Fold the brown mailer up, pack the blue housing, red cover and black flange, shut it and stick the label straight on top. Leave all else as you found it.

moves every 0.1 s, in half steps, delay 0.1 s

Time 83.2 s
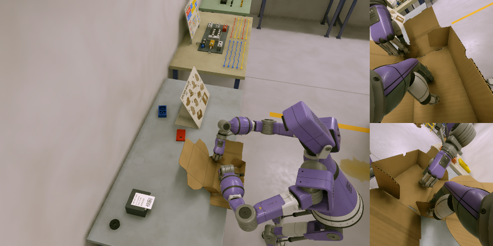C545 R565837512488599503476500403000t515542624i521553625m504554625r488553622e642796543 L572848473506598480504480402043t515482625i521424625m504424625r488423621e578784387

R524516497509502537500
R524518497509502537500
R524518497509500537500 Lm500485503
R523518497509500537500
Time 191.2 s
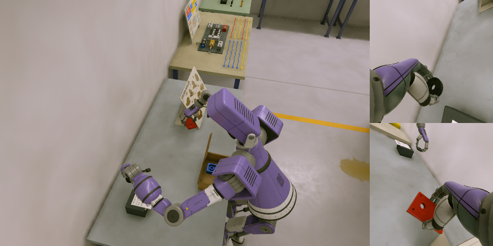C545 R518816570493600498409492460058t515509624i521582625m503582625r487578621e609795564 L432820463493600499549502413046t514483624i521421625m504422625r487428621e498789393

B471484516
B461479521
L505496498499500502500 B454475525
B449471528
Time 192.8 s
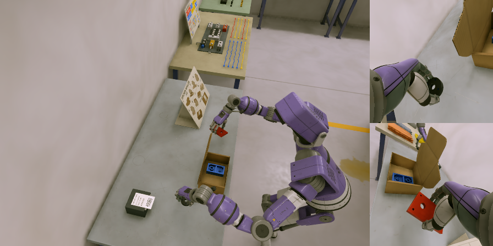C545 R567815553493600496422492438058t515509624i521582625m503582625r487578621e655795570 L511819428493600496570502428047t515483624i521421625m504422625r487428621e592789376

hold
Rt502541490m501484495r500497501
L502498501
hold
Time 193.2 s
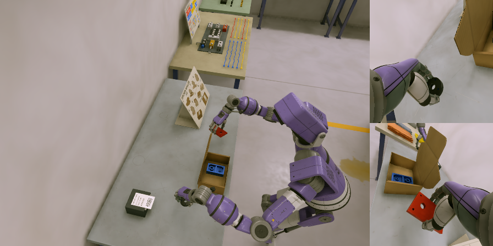C545 R566815553493600496422492438058t515509624i521582625m504582625r487578622e655795570 L510820427494600496570502428047t515483624i521421625m504422625r487428621e592789376

Rr500496500
hold
hold
R500502500 L500504500
R500518500e502512505 L500518500e500524504
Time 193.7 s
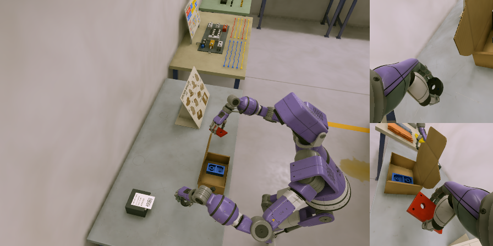C545 R566815553493600496422492438058t515509624i521582625m504582625r487578622e655795570 L510820427494600496570502428047t515483624i521421625m504422625r487428621e592789376

R503536499499500497500e502526508 L503536499499500497500e499548506
R503542499e501536510 L504546500e499558506
R499532502e501534510 L497534501e497552505
R497526501501500503500e501528510 L497526501501500503500e498544503
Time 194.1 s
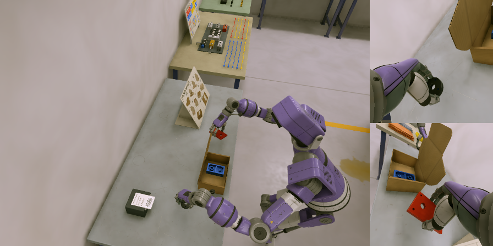C545 R567822553495600496422493438058t515509624i521582625m504582625r487578622e655800571 L511827427495600496570501428047t515483624i521421625m504422625r487428621e592797377

Re503512506 Le498524503
R500498500 L500498500
hold
hold
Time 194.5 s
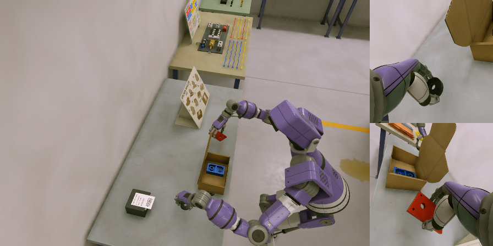C545 R566825553493600496422492438058t515509624i521582625m504582625r487578622e655804573 L510830427494600496570502428047t515483624i521421625m504422625r487428621e591803378

hold
R524492470500494500500t503541490r500495499
R546482441502486501500
R550480431503484499500
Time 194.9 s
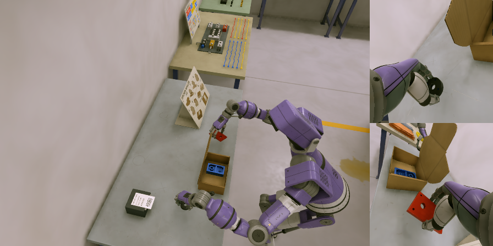C545 R568825551493600496423492436058t515509624i521582625m504582625r487578622e657804573 L510830427494600496570502428047t515483624i521421625m504422625r487428621e591803378

R541484434501484498500
R531490437501482498500
R522492439501482498500
R511494440503480499500
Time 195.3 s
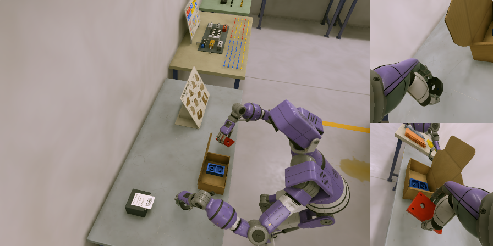C545 R577822536494600497432494427058t516509624i521582625m504582625r487577622e660804573 L510830427494600496570502428047t515483624i521421625m504422625r487428621e591803378

R501496441503480499500
R490498444501480498500
R482500446501480498500
R474502449500480500500t500541490
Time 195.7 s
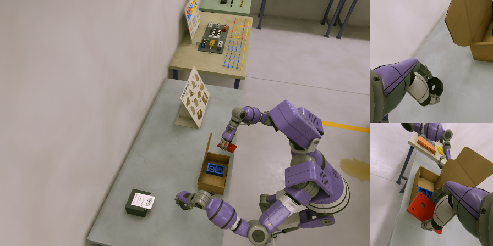C545 R578821524495600498443496418058t516509624i521582625m504582625r487577622e653806570 L510830427494600496570502428047t515483624i521421625m504422625r487428621e591803378

R468504450502480501500
R466502454503480499500
R464500453503482499500
R464498455502484501500
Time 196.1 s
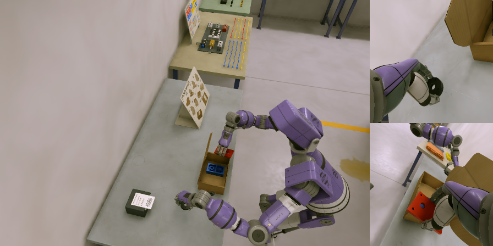C545 R571822513496600499457498410058t516509624i521582625m504582625r487577622e640807564 L510830427494600496570502428047t515483624i521421625m504422625r487428621e591803378

R464498455502482501500
R461494446503480499500
R462492445503482499500
R477494464500488500500
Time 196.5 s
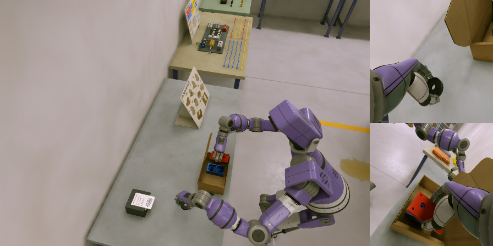C545 R563821502497600500470499405058t516509624i521582625m504582625r487577622e627806556 L510830427494600496570502428047t515483624i521421625m504422625r487428621e591803378

R492496489
R500498500
hold
Rt499541490
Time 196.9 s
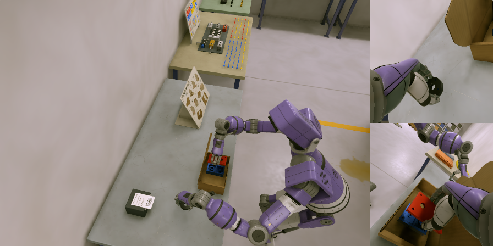C545 R560821497497600500475500403058t516509624i521582625m504582625r487577622e622805552 L510830427494600496570502428047t515483624i521421625m504422625r487428621e591803378

hold
hold
hold
hold
R497526501
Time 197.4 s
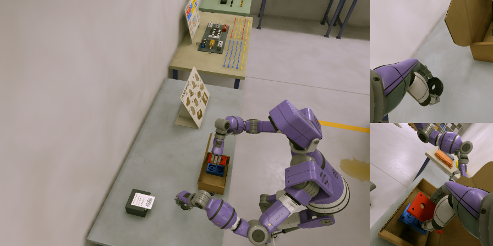C545 R560821497497600500475499403058t515509624i521581625m504582625r487578622e622805552 L510830427494600496570502428047t515483624i521421625m504422625r487428621e592803378

R497552501
R500562500
R502560501
R502552501
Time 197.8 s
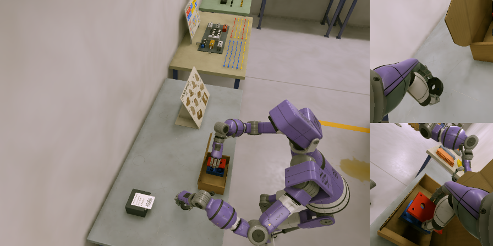C545 R560830497497600500475499403058t515509624i521581625m504582625r487578622e625809551 L510830427494600496570502428047t515483624i521421625m504422625r487428621e592803378

R500546500
R500534500
R500524500
hold
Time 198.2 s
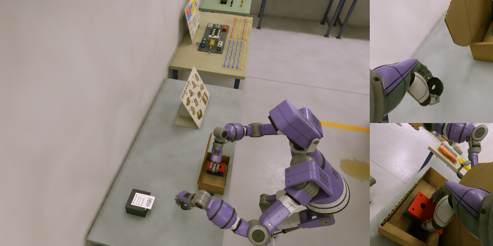C545 R560840497497600500475499403058t515509624i521581625m504582625r487578622e628812550 L510830427494600496570502428047t515483624i521421625m504422625r487428621e591803378

R502508501i500476496m500485496r501497500
hold
hold
R500498500500500500500
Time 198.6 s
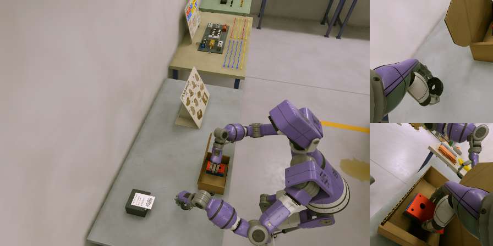C545 R559841497495600500475499403058t515509624i522581626m504582625r487578621e629813550 L510830427494600496570502428047t515483624i521421625m504422625r487428621e592803378

hold
R500500500
hold
R500498500500500500500
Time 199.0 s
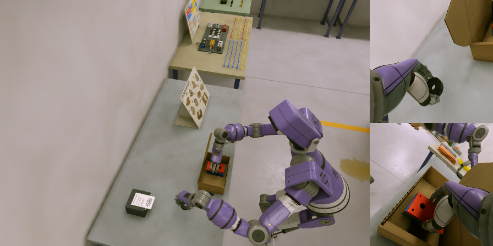C545 R559841497495600500475498403058t514509624i522581626m504582625r488578621e629813550 L510830427494600496570502428047t515483624i521421625m504422625r487428621e591803378

Rt502542490
R500500500
hold
Rt502540491i499477495m500486496
Rt501520498i499489499m500493499r500498500 L522490498500504500500
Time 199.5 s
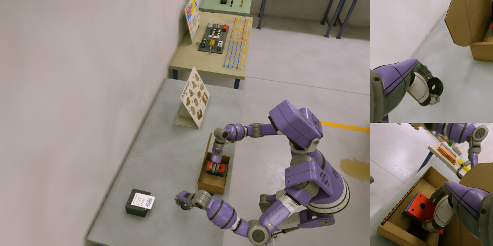C545 R559841497494600500475498403058t514509624i522581626m504582625r488578621e629813551 L510830427494600496570502428047t515483624i521421625m504422625r487428621e591803378

Rt500499500i500500501m500500501r500501500 L557476497499508497500
Ri500501500m500501500 L584468497499514497500
Rt500499500i500501500m500501500r500502500 L598464500499518497500t503462488
Rt500499500i500502500m500502500r500503500 L594466504500518496500
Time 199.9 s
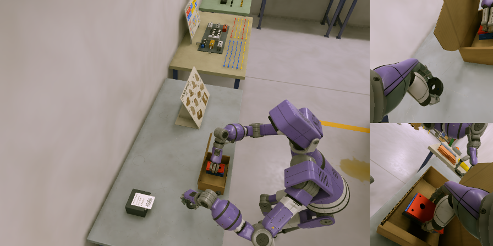C545 R559841497494600500475498403062t514506624i522583626m504583626r488579621e629813550 L521826427494600496565501424047t515483624i521421625m504422625r487428621e596803372

R500500500t500498500i500503500m500503500r500504500 L576474508500514496500
Rt500493500i500508500m500509500r500510500 L566482516500516496500
Rt501494500r500511500 L568486526500520496500
R500480500502500497500t501497500m500504500 L566490534500522496500
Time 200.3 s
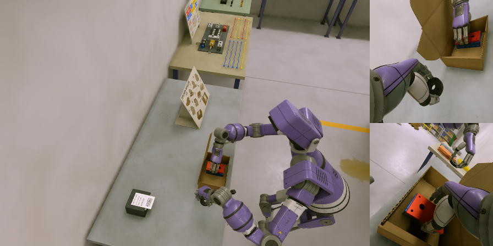C545 R559841497495600500475498403069t514503624i522587626m504588625r488584621e629813550 L539820429495600497556500417047t515483624i521421625m504422625r487428621e602801364

R502450501t501501500 L555494537500520496500
R501430503i499500499 L540500543500520496500
R504422509 L530504549500520496500
R511432525500502500500t500501500 L522508556501520498500
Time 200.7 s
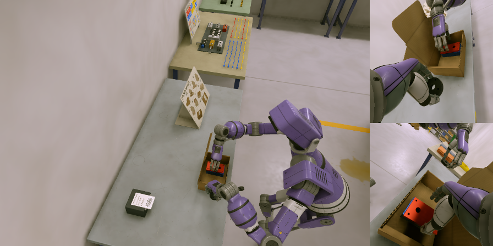C545 R560832498496600501475500403076t515501624i521591626m504592625r487592621e626809551 L551819437497600497542498409047t515483624i521421625m504422625r487428621e602802364

R520456546500506500500 L517510560501522498500
R532480570497508501500 L510512565501522498500
R539496590496510503500 L502512567501522498500
R538502592496510503500 L497512567502522501500
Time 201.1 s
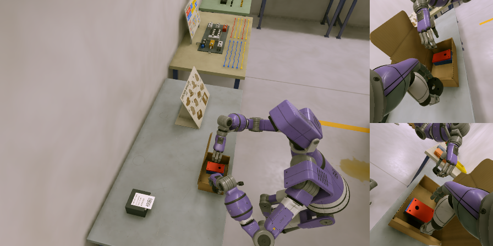C545 R564821507495600500471499404075t515502624i521591625m504592625r487592621e630806558 L554821450499600498527498404047t515483624i521421625m504422625r487428621e597805373

R530504574497508501500 L495510563502522501500
R525502571497510501500 L492506560502522501500
R522502576496510503500 L489500556502520501500
R521502578496512503500 L488492559501524503500
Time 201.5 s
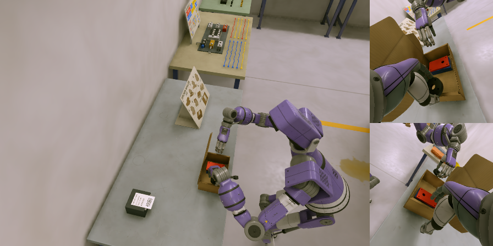C545 R571822525493600498464496407075t515502624i521591625m504592625r487592621e644805568 L553823464498600499510499401047t515483624i521421625m504422625r487428621e590807385

R514502570496512503500 L487484564503528504500
R506502563496510503500 L492484548503522504500
R501502560497512501500 L496492520
R495502559497514501500
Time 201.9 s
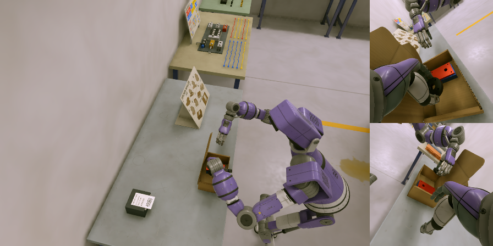C545 R574822541491599495456492410075t515502624i521591625m504592625r487592621e654802573 L551821476497600500492500400046t515483624i521421625m504422625r487428621e584805397

R487502557495514502500 L501500498500500500500
R476504551495516502500
R465504547495518502500
R458506534495518502500
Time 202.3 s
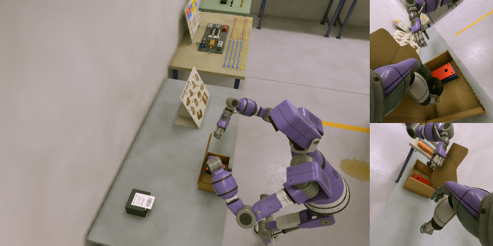C545 R571822553489599493447488416075t515502624i521591625m504592625r488592621e655801574 L551821477496600500491500400046t515483624i521421625m504422625r487428621e584805398

R451510526494518499500
R443512516494518499500
R433514509494520499500
R450512504496516500500
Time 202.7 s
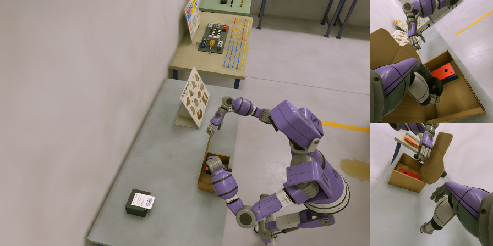C545 R560824559488599489436484425075t515502624i521591625m504592625r488592621e648801572 L551821477496600500492500400046t515483624i521421625m504422625r487428621e584805398

R477506501
hold
hold
hold
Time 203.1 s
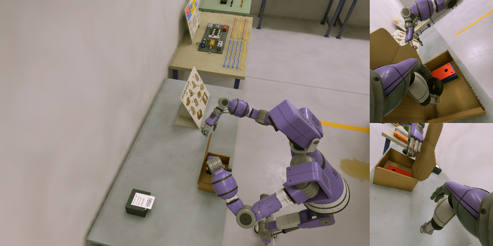C545 R554826559488598487431482430075t515502624i521591625m504592625r488592621e643802569 L551821477496600500492500400046t515483624i521421625m504422625r487428621e584805398

hold
hold
L498500499
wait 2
L500506500
L497534501
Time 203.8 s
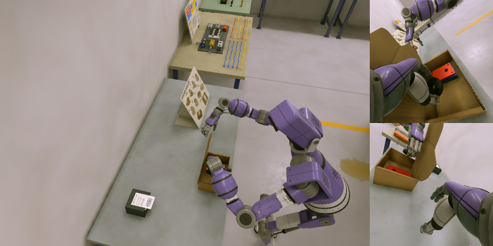C545 R554826559488598488431482430075t515502624i521591625m504592625r488592621e643802570 L550821477496600500491500400046t515483624i521421625m504422625r487428621e584805398

L495562502
L492576502
L492574502
L495574502
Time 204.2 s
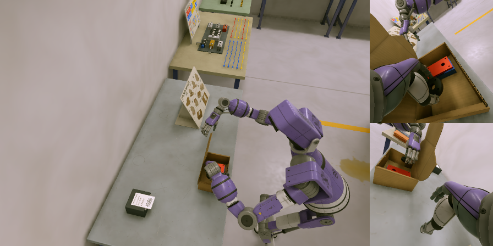C545 R554826559488598488431483430075t515502624i521591625m504592625r488592621e643802570 L549834477497600500492500400047t514483624i521421625m504422625r487428621e587809398

L495566502
L495552502
L497538501
L497528501
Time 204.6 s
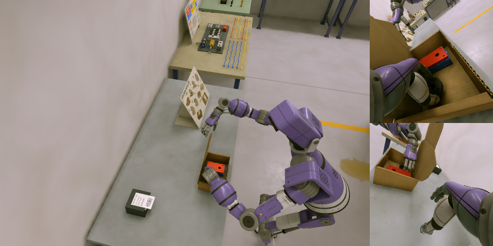C545 R554826559488598488431483430075t515502624i521591625m504592625r488592621e643802570 L548847477496600500491500400047t515483624i521421625m504422625r487428621e590813398

L500526500
L501520498
Lt504461487i499524495m500513497
hold
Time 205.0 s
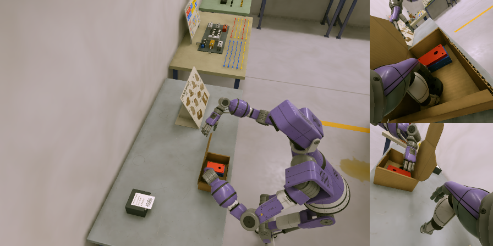C545 R554826559487598488431482430075t515502624i521591625m504592625r488592621e643802569 L548849477496600501491501400046t514484624i521421625m504423625r487428621e591814399

hold
R495466502496496503500t500498500i500503500m500503500r500503500
R491434500495492504500t500492500i500509500m500508500r500508500
R489432499495490504500t500487499i500510501m500513500r500510500
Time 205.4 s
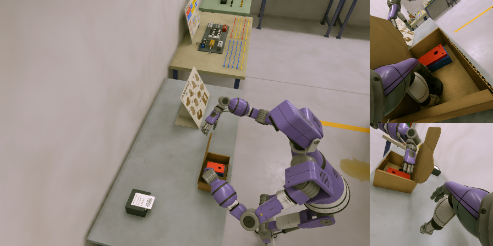C545 R553821559486598486433480429078t515500624i521593625m504594625r487594621e642801570 L548849477496600501491501400046t514483624i521421625m504423625r487428621e591814398

R490444497495492502500i500507500m500511500r500511500
R490448494495494502500t500494499i500506499r500506500
R487448490495494504500r500503500
R486448488495492504500r500501500
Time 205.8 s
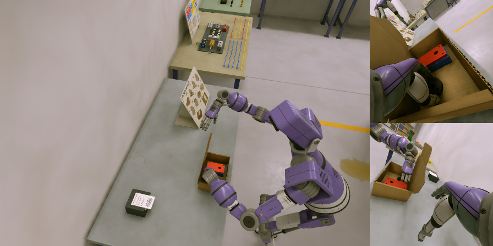C545 R552808558485597482437476426096t515488623i521605624m504606626r487606622e637795570 L548849477496600501491501400046t514483624i521421625m504423625r487428621e591814398

R487448486496492503500
R486448483496492503500
R488450480494492503500
R491454479494492503500
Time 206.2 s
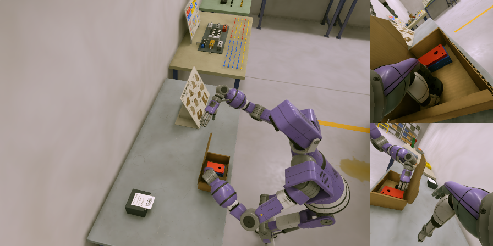C545 R549796554484596478443472423096t515488623i521606624m504606626r487607621e631791569 L548849477496600501491501400046t514483624i521421625m504423625r487428621e591814398

R495456476494492503500
R502462471494490503500
R508468470493490505500
R515476469493490505500
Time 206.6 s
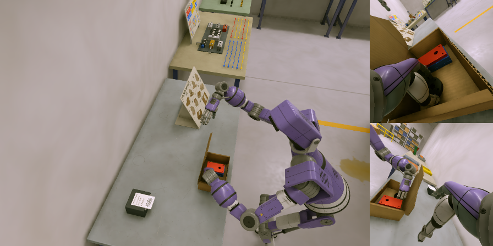C545 R549787548483594472449467421096t515487623i521606624m504606626r487607621e627788568 L548849477496600501491501400046t514483624i521421625m504423625r487428621e591814398

R516488468494490503500
R500496463494488503500
R479500459491486504500
R464502453491486504500
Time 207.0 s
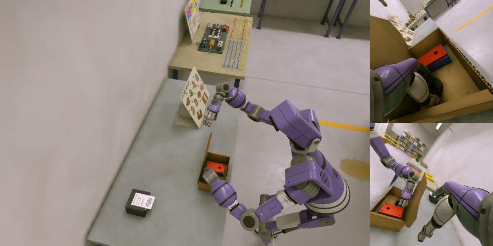C545 R551784540482592466457461418096t515487623i521606624m504606626r487607621e627789567 L548849477496600501491501400046t514483624i521421625m504423625r487428621e591814398

R462506449494488503500
R471506433499492502500
R482504421503494499500
R490502423504496497500
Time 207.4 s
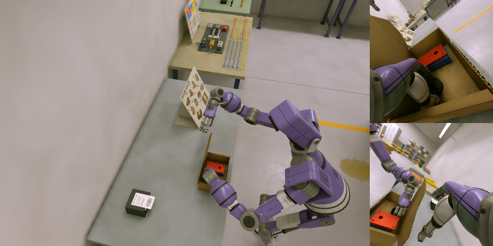C545 R545784527483591461464458417096t515487623i521606624m504606626r487607621e619790560 L548849477496600501491501400046t514483624i521421625m504423625r487428621e591814398

R493502434504498497500
R496502461
hold
R497502501
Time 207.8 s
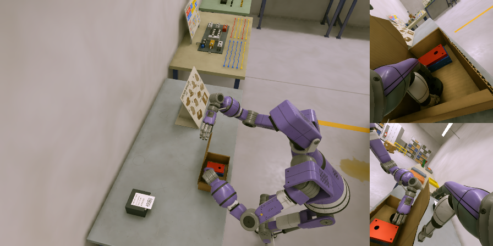C545 R544785515485592463465460415096t515487623i521606624m504606626r487607621e616791556 L548849477496600501491501400046t514483624i521421625m504423625r487428621e591814398

hold
hold
hold
R496502503
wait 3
R521504491502502501500e519512515
